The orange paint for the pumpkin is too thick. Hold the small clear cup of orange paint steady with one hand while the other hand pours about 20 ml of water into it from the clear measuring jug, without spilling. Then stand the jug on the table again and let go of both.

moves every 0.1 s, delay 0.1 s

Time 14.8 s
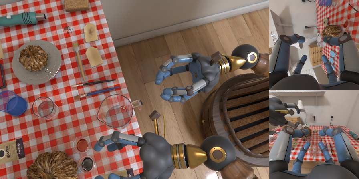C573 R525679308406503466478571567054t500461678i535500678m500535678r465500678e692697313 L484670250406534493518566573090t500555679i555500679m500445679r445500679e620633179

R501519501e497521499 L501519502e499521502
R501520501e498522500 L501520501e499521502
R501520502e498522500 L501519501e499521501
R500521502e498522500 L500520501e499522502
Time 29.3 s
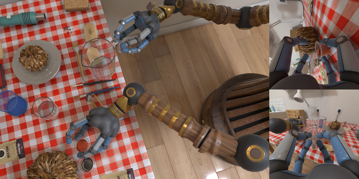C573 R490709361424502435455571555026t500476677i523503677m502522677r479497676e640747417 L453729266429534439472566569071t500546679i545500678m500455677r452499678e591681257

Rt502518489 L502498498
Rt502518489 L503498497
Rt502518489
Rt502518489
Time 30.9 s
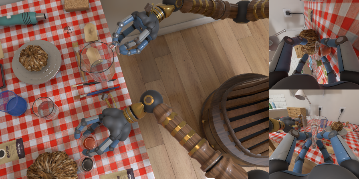C573 R489705356428511431455567558026t500476677i523503677m502522677r479497676e632739427 L461724269416534459491567574071t500546679i545500678m500455677r452499678e596683224

R501486490511491496500t502518489 L516498500500517500500e515501458
R501486490511492496500t502518489 L514497499500517500500e516499460
R501487489511492496500t502518489 L514498498500517500500e516498463
R500488488511492495500t502518489 L513498497501517500500e517497464
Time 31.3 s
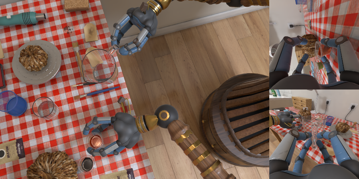C573 R490700351438528427452561564026t500476677i523503677m502522677r479497676e619724439 L467724270408534480509567574071t500545679i545500678m500455677r452499678e603683206

R500488488511491495500t502518489 L512498496501517500500e517495466
R500489487512491496500t502518489 L512499495500517500500e517494468
R499489486512492496500t502518489 L511499494500517500500e517492470
R498489484511492496500t502518490 L510498493501517500500e516491473
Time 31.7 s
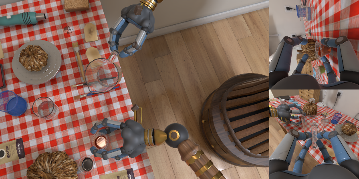C573 R489697346450546426448552567026t500476677i523503677m502522677r479497676e605707445 L472724269406534503527567570071t500545679i545500678m500455677r452499678e611680191

R498490484511492495500t502518490 L510499493501517500500e514488476
R498491482511492495500t502518490 L509499493500517500500e511484479
R498491481511492496500t502518489 L508499493500517500500e509482482
R497492480511492496500t502518489 L507500492500517500500
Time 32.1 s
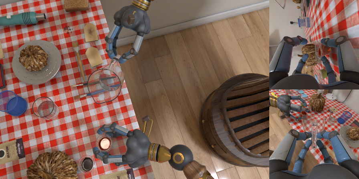C573 R488694339463561430443545569026t500476677i523503677m502522677r479498676e590690444 L476724268409534525542567561071t500545679i545500678m500455677r452499678e617675181

R496492478511492495500t502518489 L506500492500518500500
R496493477512492495500t502518489 L506499492500518500500
R496494476512492496500t502518490 L505499492500517500500
R496495474511492496500t502518490 L504500492501517500500
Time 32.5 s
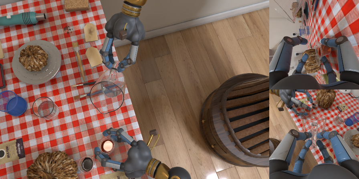C573 R487692331475574437438538569026t500477677i523503677m502522677r479498676e579678437 L478725266417534544555567550071t500545679i545500678m500455677r452499678e619669177

R496496473511492496500t502518489 L504500493500517500500
R495497473511492496500t502518489e469467461 L503501493500517500500
R495498473511493496500t502518489 L502501493500517499500
R495499474509494497500t502518489 L502502494500516499500
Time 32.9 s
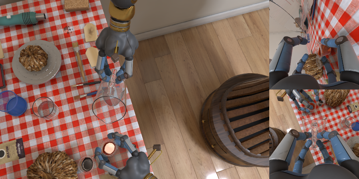C573 R485692320488585449432531566026t500477677i523503677m502522677r479498676e567664423 L480725264431534564565567536071t500545679i545500678m500455677r452499678e617662178

R495499476508495497500t502518489 L501502496500515500500
R496500480507495498500t502518489 L501504497500512500500
R497501482506496498500t502517489m485480488 L501506499500508500500
R497501485505497499500t502517490 L501504500500504500500
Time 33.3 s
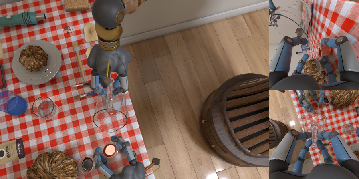C573 R482693309498592460427526563026t500477677i523503677m502523677r479498676e557655405 L481728262447534578572566520071t500545679i545500678m500455677r452499678e611662184

R497500488504498499500t502517490 L501502500
R498499492502498500500t502517490
R500499495501499500500t502517490
Rt502517490
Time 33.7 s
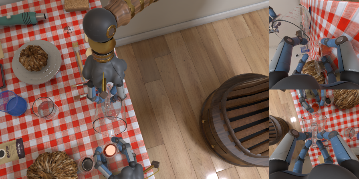C573 R481694305501594465425524562026t500477677i523503677m502523677r479498676e555653399 L481729262449534579573566518071t500545679i545500678m500455677r452499678e611662185

Rt502517490
R501498500500500500500t502517490
Rt502517490
Rt502517490
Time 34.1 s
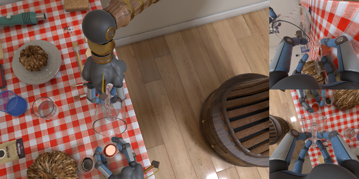C573 R480694304501594465426524562026t500477677i523503677m502522677r479498676e555652398 L481729262449534579573566518071t500545679i545500678m500455677r452499678e611662185

Rt502517490
Rt502517490
Rt502517490
R501499501t502517490 L501499501
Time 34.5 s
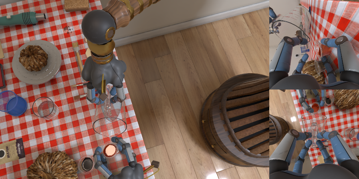C573 R480694304501594465425524562026t500477677i523503677m502522677r479498676e555652398 L481729262449534579573566518071t500545679i545500678m500455677r452499678e611662185

Rt502517490
Rt502517490
Rt502517490
Rt502517490
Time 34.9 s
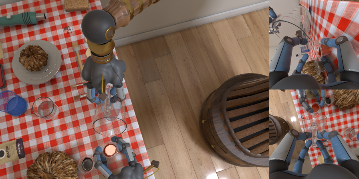C573 R480694305501594465426524562026t500477677i523503677m502522677r479498676e555653398 L480729263449534579573566518071t500545679i545500678m500455677r452499678e610662185

Rt502517490
Rt502517490
Rt502517490
Rt502517490
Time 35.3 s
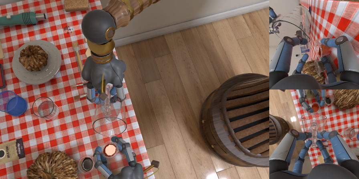C573 R480694305501594465426524562026t500477677i523503677m502522677r479498676e555652398 L480729263449534579573566518071t500545679i545500678m500455677r452499678e610662185

Rt503517490
R502498499t503517490
R502497499501500500500t503517490
R502497498502500500500t503517490
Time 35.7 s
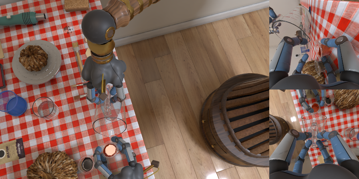C573 R480694304501594465426524562026t500477677i523503677m502522677r479498676e555652398 L480729263449534579573566518071t500545679i545500678m500455677r452499678e610662185

R502496497502500501500t503517490
R503496496503500502500t503517490e497493491
R503496496504500502500t503517490e497490490
R503496495503499502500t503517490
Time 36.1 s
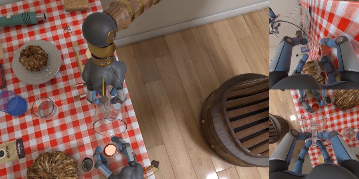C573 R481694303499595470425520563026t500477677i523503677m502522677r479498676e554649396 L480729263449534579573566518071t500545679i545500678m500455677r452499678e610662185

R502496494503499502500t503517490
R501497492504500502500t503517490r518515489
R501497489503500501500t503517490
R501498487503500500500t503517490m486482489
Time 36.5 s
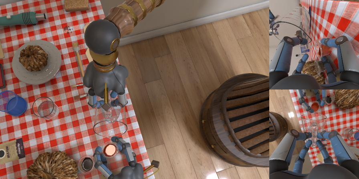C573 R481693300497597475424514564025t500477677i523503677m501522676r479499676e553647392 L480729263449534579573566518071t500545679i545500678m500455677r452499678e610662185

R501499488t503517490
R501499488502500501500t503517490
R500499490502500501500t503517490
R500498491t503517490
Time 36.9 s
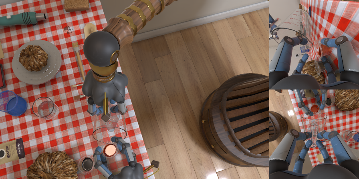C573 R481693295497598478424512564025t500477677i523503677m501522676r479499676e552645385 L480729262449534579573566518071t500545679i545500678m500455677r452499678e610662185

R501499493501500500500t503517490
R501499495t503517490
R501498497t503517490
R501497498501500501500t503517490r517515490
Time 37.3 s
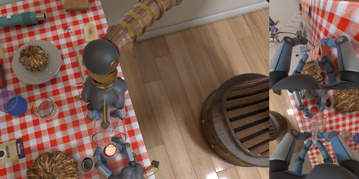C573 R480693292497598480424511564025t500477677i523503677m501522676r479499676e552645382 L480729262449534579573566519071t500545679i545500678m500455677r452499678e610662185

R502496497502500501500t503517490
R502496496503500500500t503517490
R501495496503500500500t503517490
R501495496503500500500t503517490
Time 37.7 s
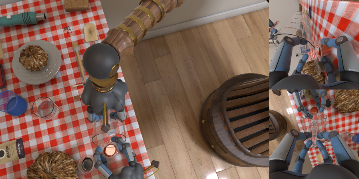C573 R480693291497598483424509565025t500477677i523503677m501522676r479499676e552643379 L480729262449534579573566518071t500545679i545500678m500455677r452499678e611662185

R502496497t503517490
R502497498502500501500t503517490
Rt503517490
R501497498501500500500t503517490
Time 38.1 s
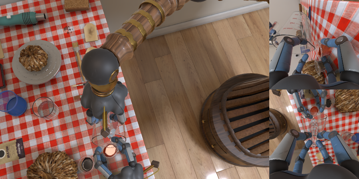C573 R480692290497599486424506565025t500477677i523503677m501522676r479499676e552642376 L480729262449534579573566518071t500545679i545500678m500455677r452499678e610662185

R501498499t503517490
Rt503517490
Rt503517490
Rt503517490
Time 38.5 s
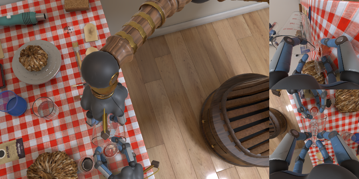C573 R480692289497599487424506565025t500477677i523503677m501522676r479499676e552642375 L480729262449534579573566519071t500545679i545500678m500455677r452499678e611662185

Rt503517490
Rt503517490
Rt503517490
Rt503517490
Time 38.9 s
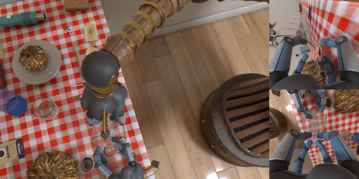C573 R480692289497599487424506565025t500477677i523503677m501522676r479499676e552642375 L480729262449534579573566519071t500545679i545500678m500455677r452499678e611662185

Rt503517489
Rt503517489
Rt503517489
Rt502517490
